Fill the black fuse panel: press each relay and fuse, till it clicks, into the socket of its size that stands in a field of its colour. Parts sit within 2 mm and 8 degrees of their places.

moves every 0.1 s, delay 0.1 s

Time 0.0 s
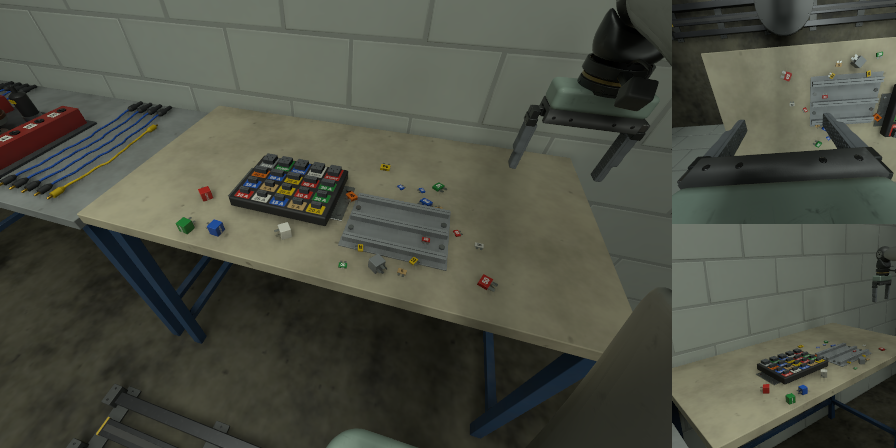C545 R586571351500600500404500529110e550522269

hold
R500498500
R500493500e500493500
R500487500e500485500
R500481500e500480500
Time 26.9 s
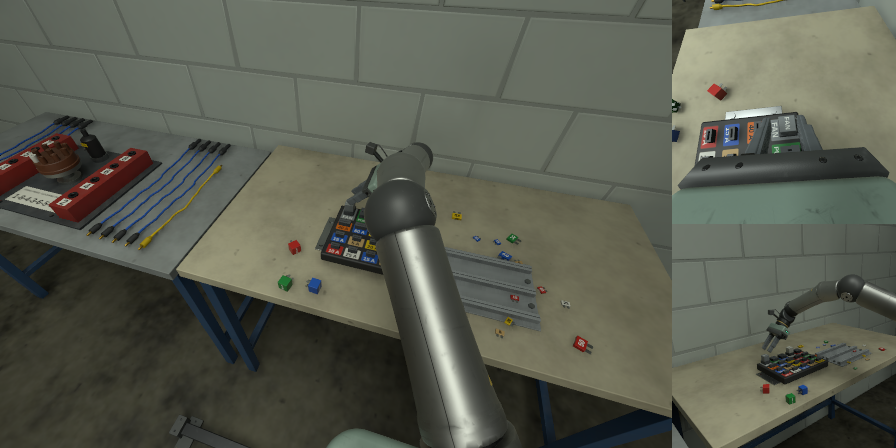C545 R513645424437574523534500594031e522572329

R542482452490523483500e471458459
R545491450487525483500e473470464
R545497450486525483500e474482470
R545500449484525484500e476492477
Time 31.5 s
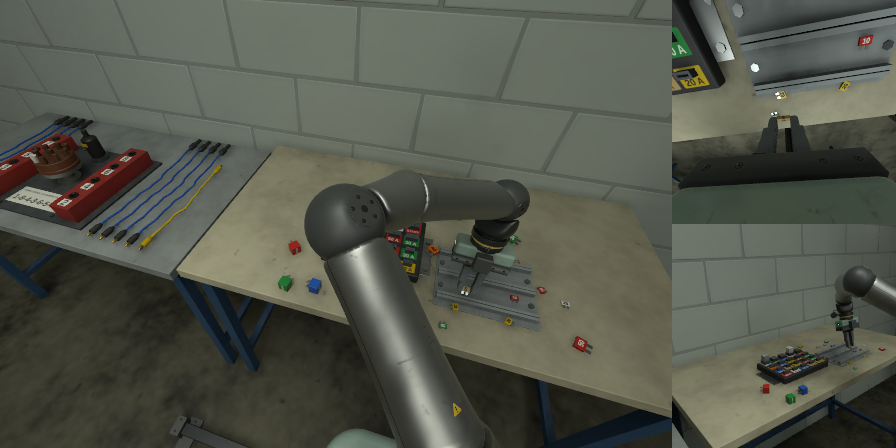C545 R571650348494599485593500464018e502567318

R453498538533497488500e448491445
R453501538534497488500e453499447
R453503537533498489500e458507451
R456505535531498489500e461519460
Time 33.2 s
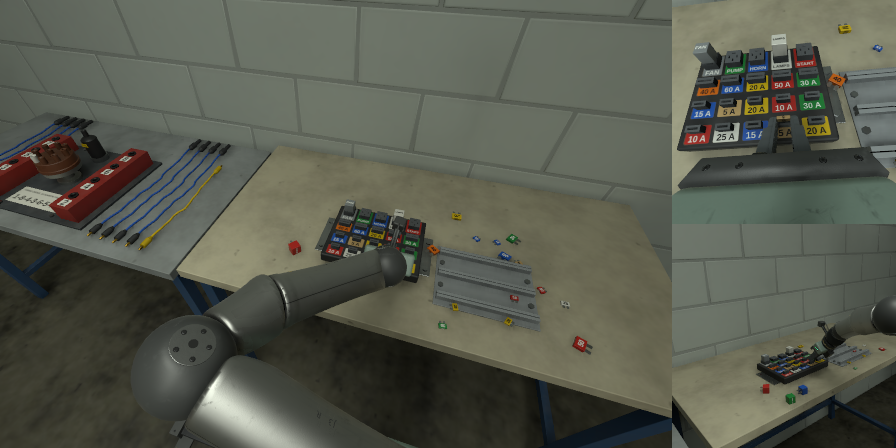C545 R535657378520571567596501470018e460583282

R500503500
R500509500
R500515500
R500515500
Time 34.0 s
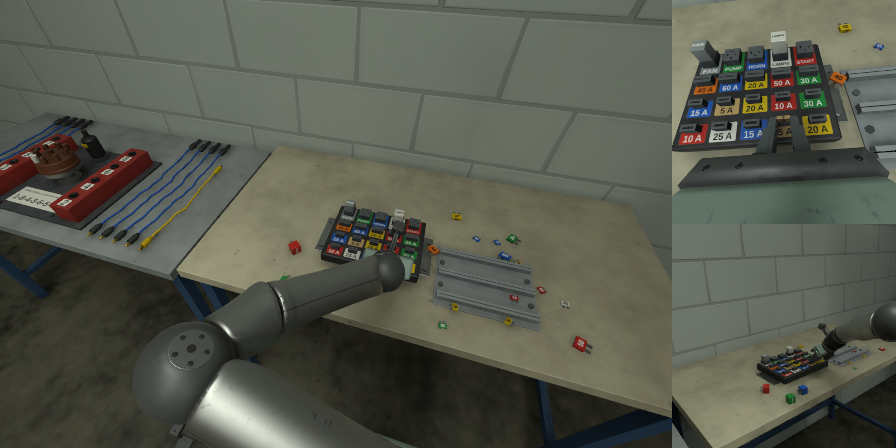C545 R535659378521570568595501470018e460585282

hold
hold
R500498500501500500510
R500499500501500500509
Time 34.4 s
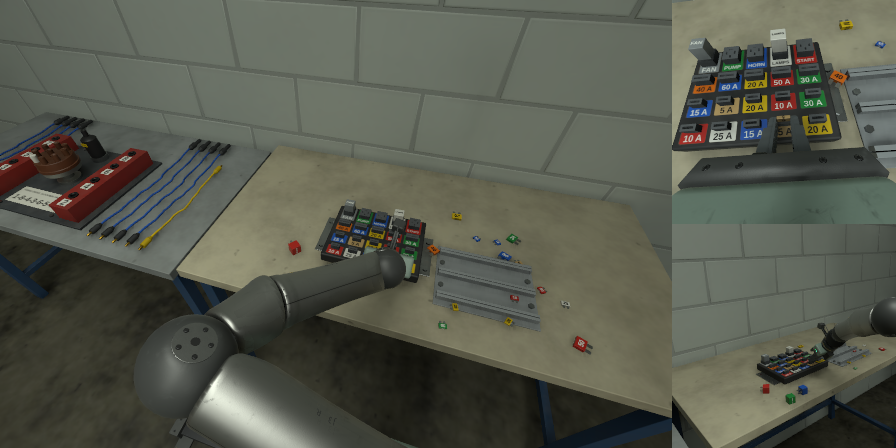C545 R535659378520571567595501470028e460583283

R500501499
hold
hold
hold
hold
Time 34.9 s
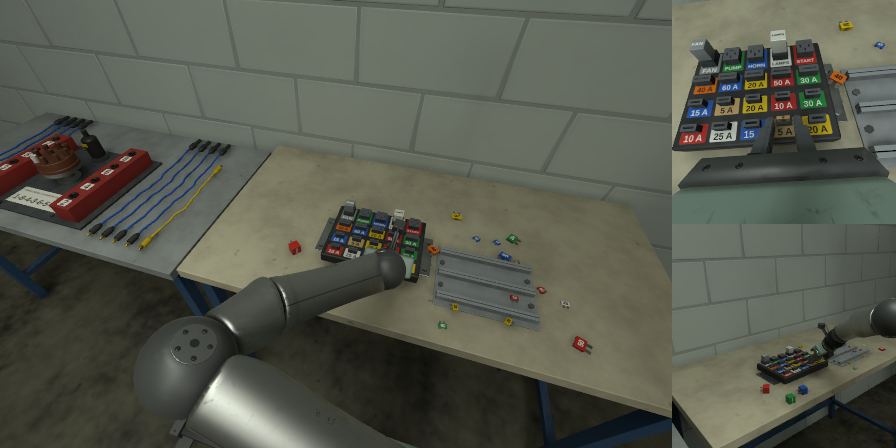C545 R535659378521571568595501470027e460584283

hold
R497493500498502500500
R494487501497505501500e509472493
R491489501495509502500e516461493
R487494502492512503500e520460496
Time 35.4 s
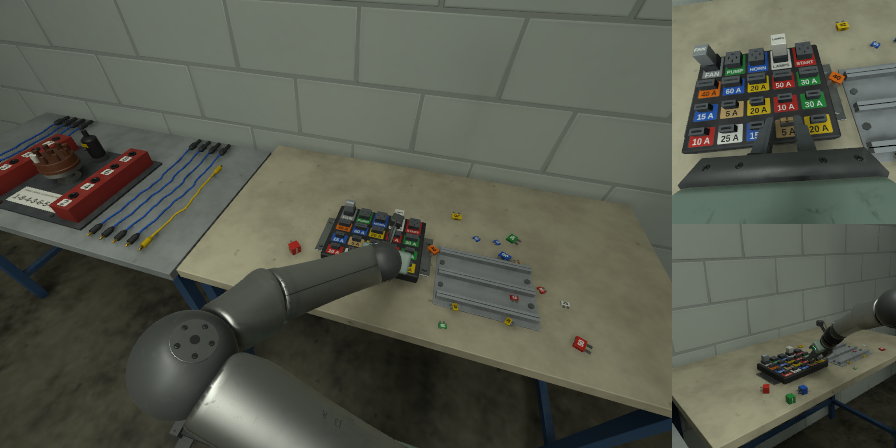C545 R534656378523573564594501465027e462578281

R485495504492513504500e512478498
R483496505492515505500e496507499
R481498505491518506500
R480499504489521507500
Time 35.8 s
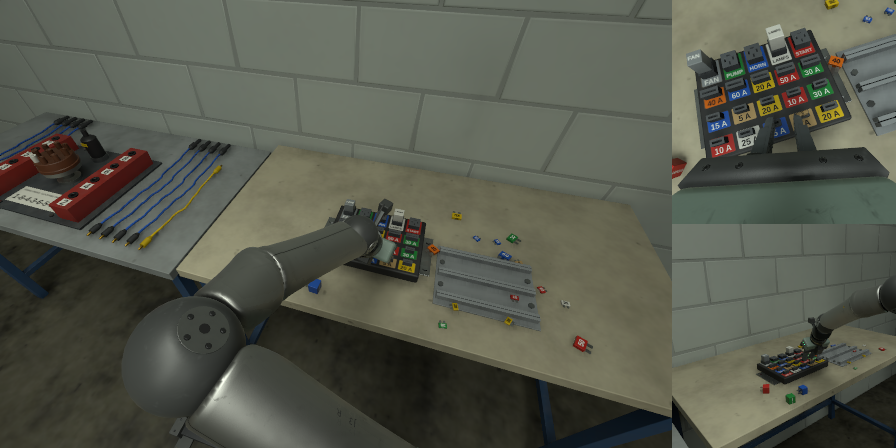C545 R526653380530582549584502446027e466569280

R478500504489523509513
R471500506488529513500
R465501509487534517500
R462502510488537521500
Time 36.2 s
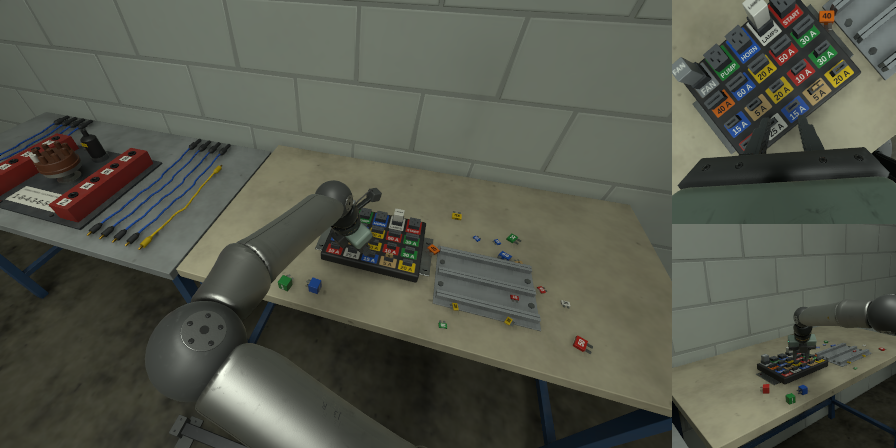C545 R513653383527595517551501414040e464583290

R461502511491538523500
R461502511495538525500
R461503512498538526500
R462503512502538526500
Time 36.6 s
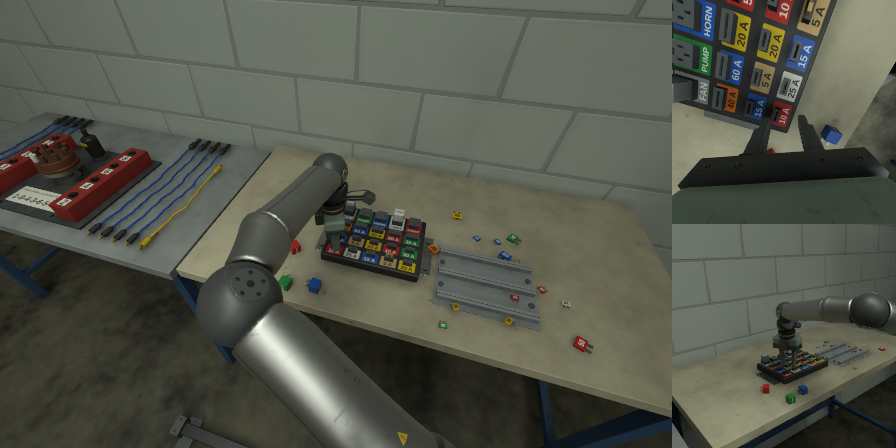C545 R496654388496600501494501400040e472582302

R462503512506538525500e501491496
R463504511509538524500e492492485
R465505511511537522500e487493478
R469505509513533518500e484496473
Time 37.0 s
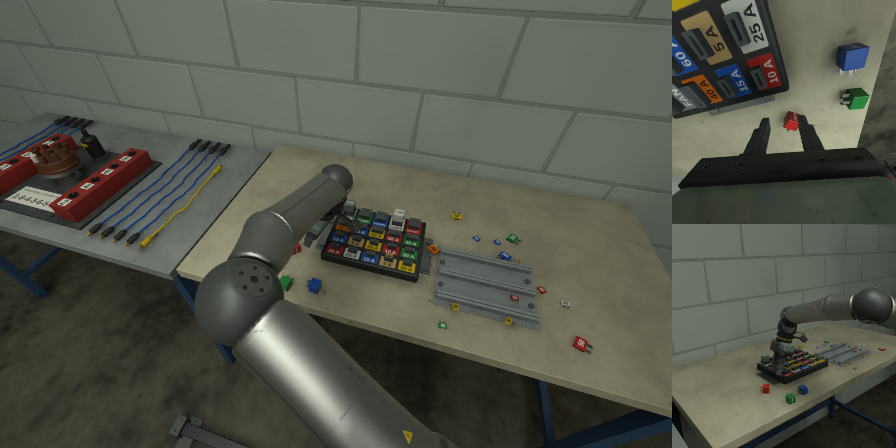C545 R480657393468592524441500419040e470579296

R473506507513528514500e483500471
R480508505510522509500e485505477
R488509504507515506500
R494505502504507503500
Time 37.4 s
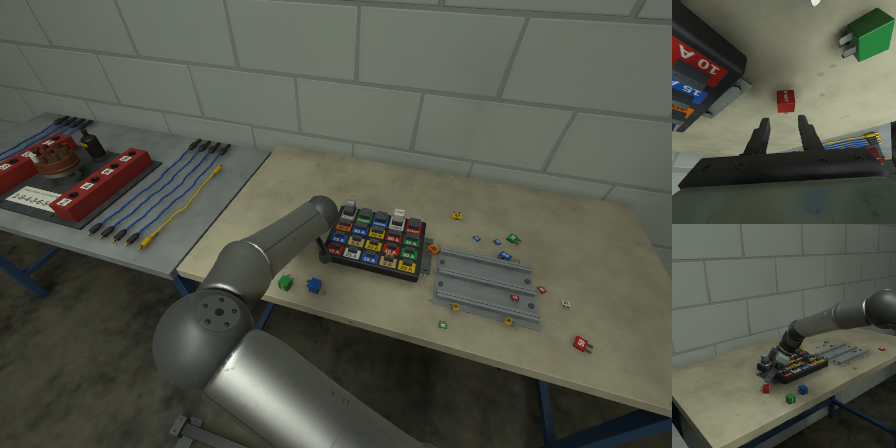C545 R471660395467581549417500444040e464580287

hold
R500500500
hold
R500501499502500501500
R499502499508500505500
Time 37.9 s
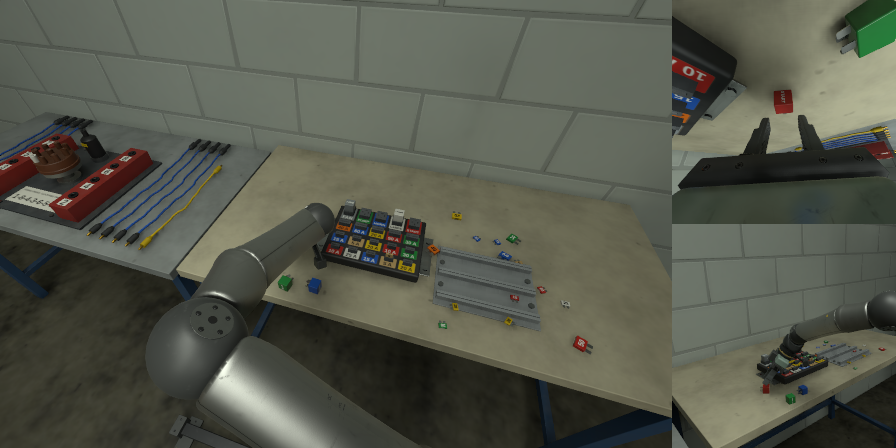C545 R470660396467580550416500445040e463580286

R499505498512500507500
R501513499508500505500e493515498
R501520500e494518503
R500519500
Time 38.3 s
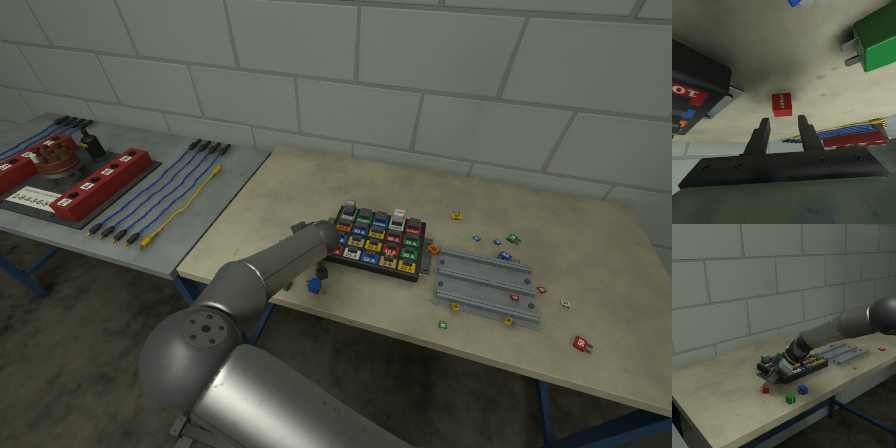C545 R470663395462571559416500446040e461583284

R500514500
R500508500
R500504500
hold
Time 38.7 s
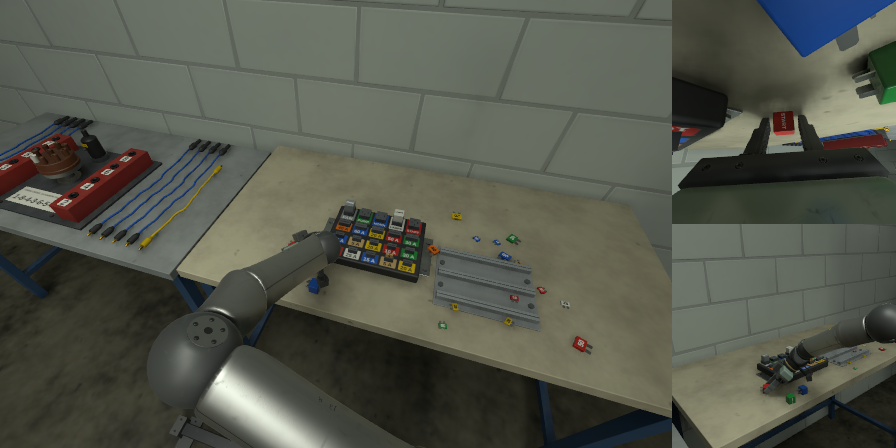C545 R470670395461570559416500445040e460588286

R500500500500500500460
R500500500
hold
hold
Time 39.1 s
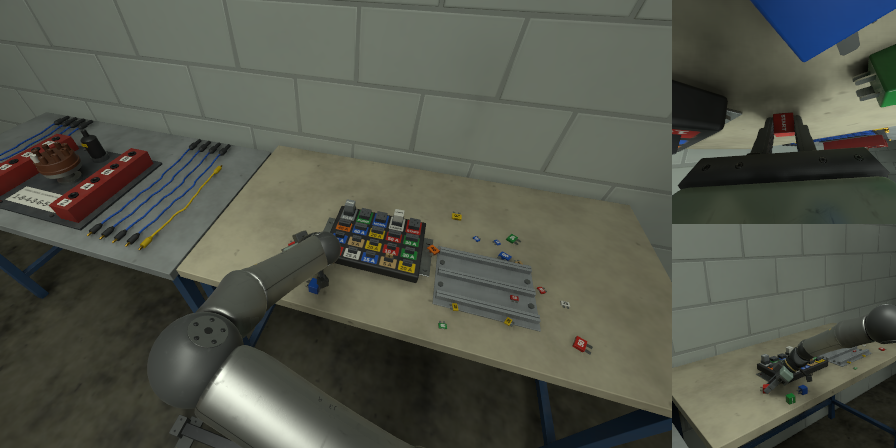C545 R470670395461570559416500445027e460588286

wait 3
Re509483506
Re519467512
Re524464515
Re526467516
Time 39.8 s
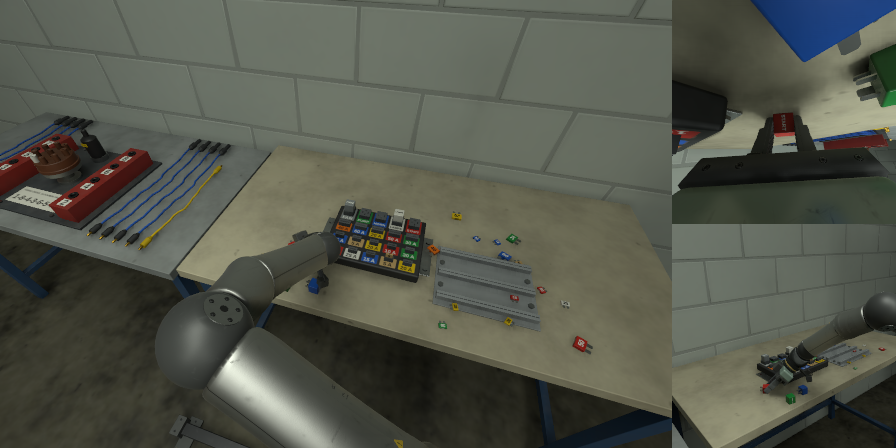C545 R470670395461570560416500446027e464581289

Re527470516
Re528473516
Re529476516
Re528479515
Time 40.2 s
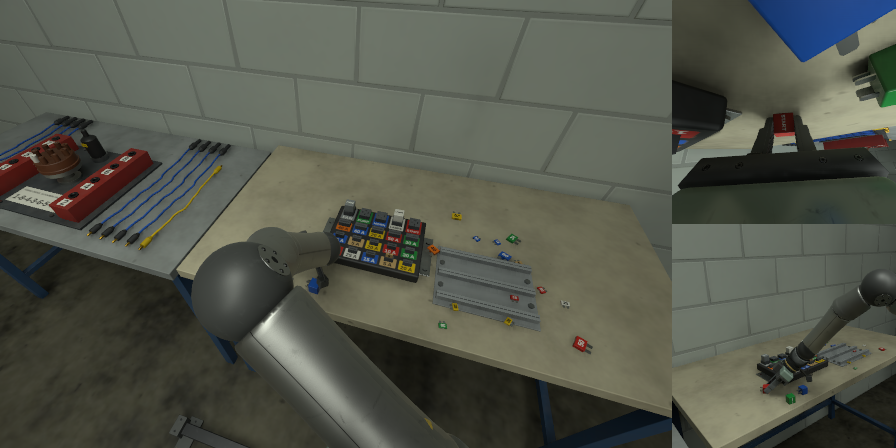C545 R470670395461570560416500446027e476568295

Re528483515
Re528485514
Re527487514
Re526489513
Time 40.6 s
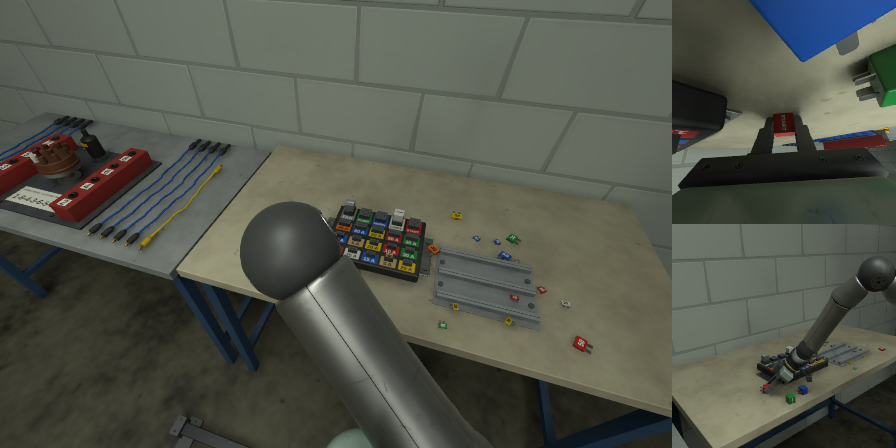C545 R470670395461570560416500446027e488559302

Re525491513
Re525493512
R500498500e522493509
R500490500e517491502
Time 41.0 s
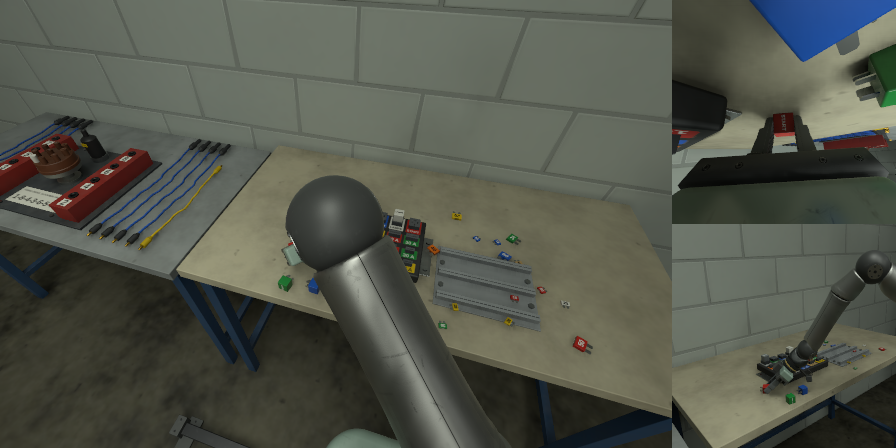C545 R470670395461571559416500446027e499555307

R502479501500501499500
R505468501498504498500
R512462503494509497500
R525461508488520495500
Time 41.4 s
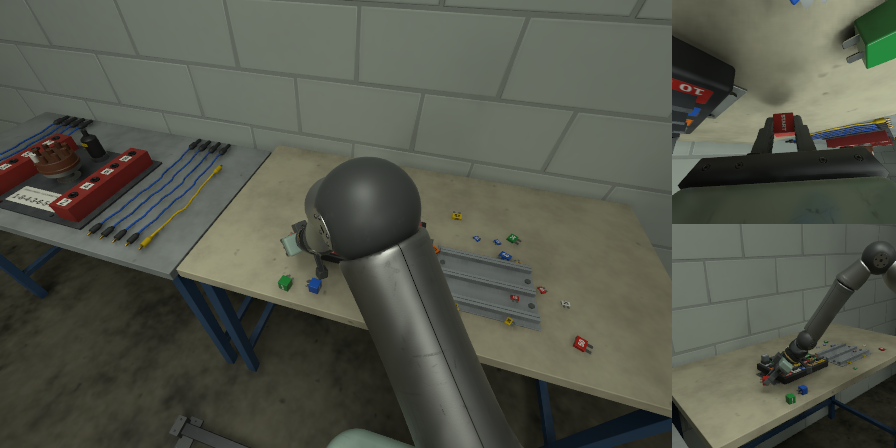C545 R473657396468574559413500452027e511546304

R537464511483529493500
R544472512479534494500
R546482510477536497500
R546490509476536501500
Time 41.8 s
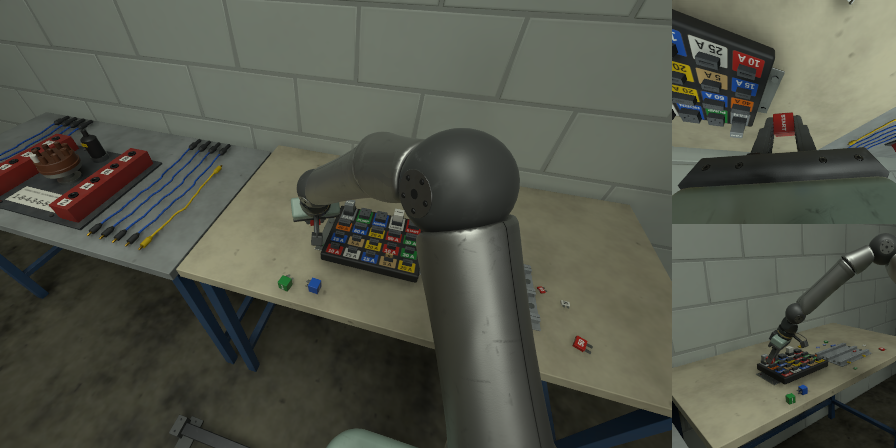C545 R488645400496589546400500492027e526542306

R547492509475537504500
R550495509475538507500
R549497509477538510500
R549498508479537513500
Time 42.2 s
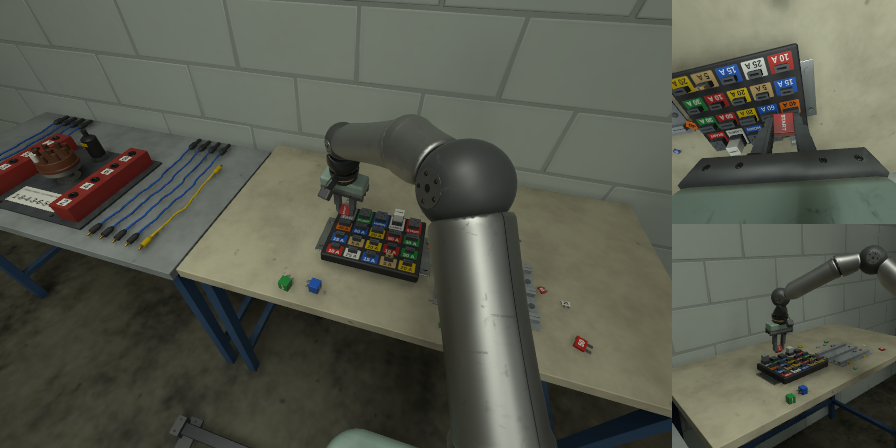C545 R510641404504600509412499548027e534551316

R549500508481537516500
R548501507485538519500
R546502507488538521500
R545503507491536522500
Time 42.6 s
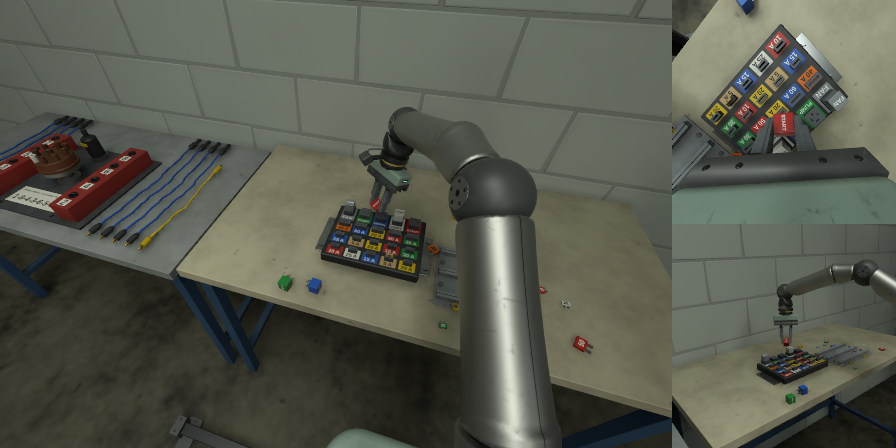C545 R533641408471595488460499592027e554565327

R544506507494536523500
R541508507497535523500
R537510507500532521500
R530516506502526516500
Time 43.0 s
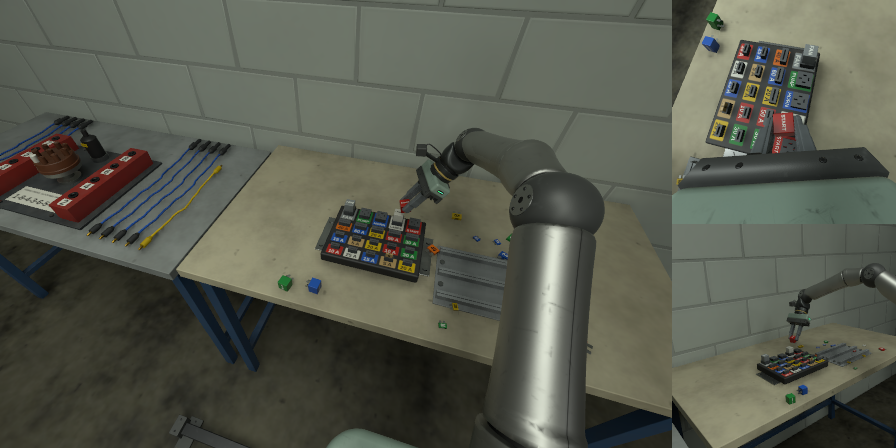C545 R550644410441581504507500600027e570567324

R522520503502519512500
R511519502502510506500
R504515501501503502500
R500508500
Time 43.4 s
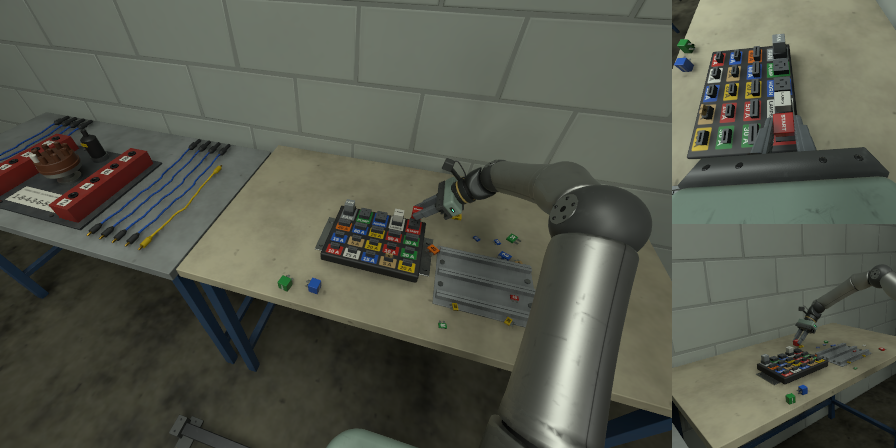C545 R558652412433571521530500595027e583569320

hold
hold
hold
R500501500
R500502499
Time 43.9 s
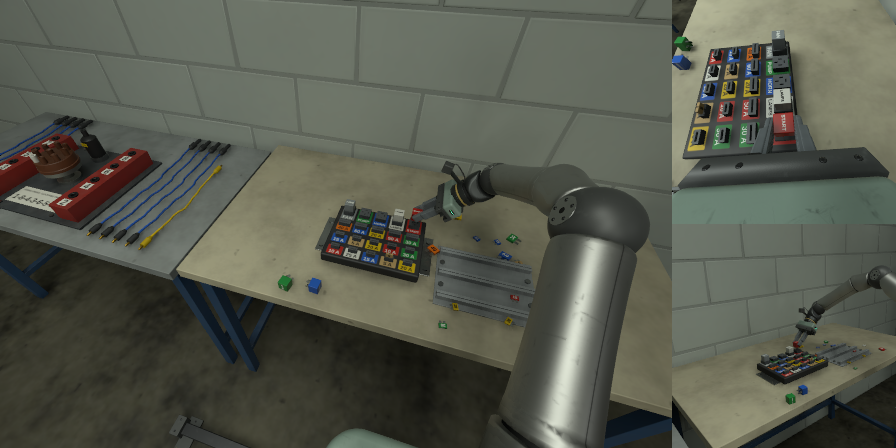C545 R558653412433571521530500595027e583570320

R500502499
R500502500
R500502500
R500503500
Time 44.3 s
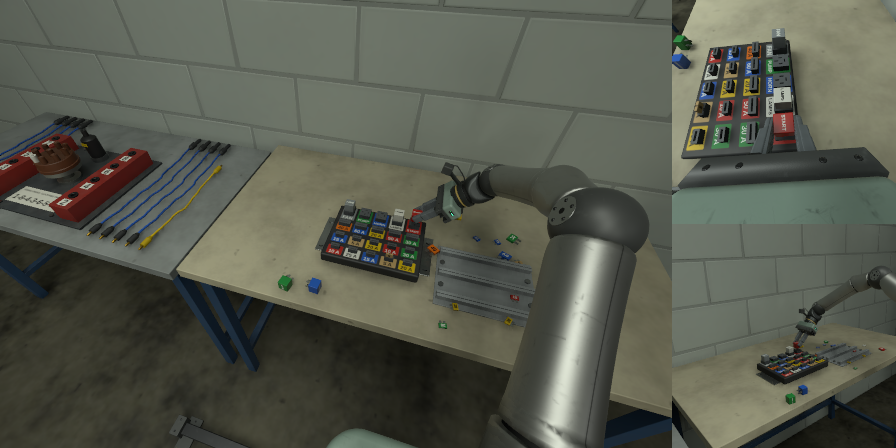C545 R558654412433571521530500595027e583570320

R500504500
R500504500
hold
R500503500
hold
